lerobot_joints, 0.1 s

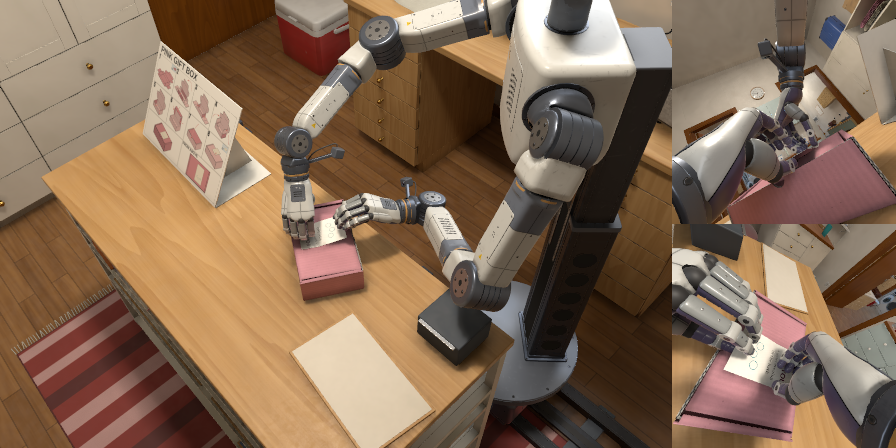R joints 75 2 -103 51 -64 50 121, 576 92 928, 1 -8 -100, -10 99 -8, 19, tips 15 29 124, 21 63 125, 4 64 125, -13 65 122, -28 67 109. L joints 22 21 -82 92 105 94 -76, 494 81 941, 87 25 -43, -42 -12 -90, 21, tips 15 -26 125, 21 -62 125, 4 -62 125, -12 -63 122, -27 -65 109. Torso joints 831. Base. Camera 359 1047 2092, 10 -64 -77, -100 -7 -7
{"right_j1.pos": 75.1, "right_j2.pos": 2.0, "right_j3.pos": -103.0, "right_j4.pos": 51.2, "right_j5.pos": -64.1, "right_j6.pos": 49.7, "right_j7.pos": 120.5, "right_grip.pos": 20, "right_thumb_x.pos": 15.0, "right_thumb_y.pos": 29.2, "right_thumb_z.pos": 124.5, "right_index_x.pos": 20.9, "right_index_y.pos": 63.0, "right_index_z.pos": 124.7, "right_middle_x.pos": 3.9, "right_middle_y.pos": 63.8, "right_middle_z.pos": 124.6, "right_ring_x.pos": -12.6, "right_ring_y.pos": 65.2, "right_ring_z.pos": 121.9, "right_little_x.pos": -27.8, "right_little_y.pos": 66.8, "right_little_z.pos": 109.0, "left_j1.pos": 21.7, "left_j2.pos": 20.9, "left_j3.pos": -82.1, "left_j4.pos": 91.6, "left_j5.pos": 104.6, "left_j6.pos": 93.8, "left_j7.pos": -75.9, "left_grip.pos": 22, "left_thumb_x.pos": 15.3, "left_thumb_y.pos": -25.7, "left_thumb_z.pos": 124.8, "left_index_x.pos": 21.1, "left_index_y.pos": -61.9, "left_index_z.pos": 125.5, "left_middle_x.pos": 3.6, "left_middle_y.pos": -61.9, "left_middle_z.pos": 124.9, "left_ring_x.pos": -12.5, "left_ring_y.pos": -62.7, "left_ring_z.pos": 121.9, "left_little_x.pos": -27.3, "left_little_y.pos": -65.3, "left_little_z.pos": 108.9, "t1.pos": 830.5, "forward.pos": 0.0, "left.pos": 0.0, "turn_left.pos": 0.0}

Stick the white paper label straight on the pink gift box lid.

{"right_j1.pos": 74.3, "right_j2.pos": 1.3, "right_j3.pos": -103.4, "right_j4.pos": 49.6, "right_j5.pos": -64.3, "right_j6.pos": 49.8, "right_j7.pos": 120.1, "right_grip.pos": 29, "right_thumb_x.pos": 14.9, "right_thumb_y.pos": 29.3, "right_thumb_z.pos": 124.4, "right_index_x.pos": 21.1, "right_index_y.pos": 74.1, "right_index_z.pos": 126.8, "right_middle_x.pos": 3.3, "right_middle_y.pos": 70.3, "right_middle_z.pos": 127.7, "right_ring_x.pos": -12.6, "right_ring_y.pos": 65.3, "right_ring_z.pos": 121.9, "right_little_x.pos": -27.7, "right_little_y.pos": 66.6, "right_little_z.pos": 109.0, "left_j1.pos": 21.5, "left_j2.pos": 21.0, "left_j3.pos": -83.6, "left_j4.pos": 92.8, "left_j5.pos": 104.5, "left_j6.pos": 95.4, "left_j7.pos": -76.5, "left_grip.pos": 21, "left_thumb_x.pos": 14.1, "left_thumb_y.pos": -26.8, "left_thumb_z.pos": 124.2, "left_index_x.pos": 21.0, "left_index_y.pos": -62.3, "left_index_z.pos": 125.7, "left_middle_x.pos": 3.6, "left_middle_y.pos": -62.4, "left_middle_z.pos": 124.7, "left_ring_x.pos": -12.5, "left_ring_y.pos": -62.9, "left_ring_z.pos": 122.0, "left_little_x.pos": -27.3, "left_little_y.pos": -65.3, "left_little_z.pos": 108.9, "t1.pos": 830.4, "forward.pos": 0.0, "left.pos": 0.0, "turn_left.pos": 0.0}
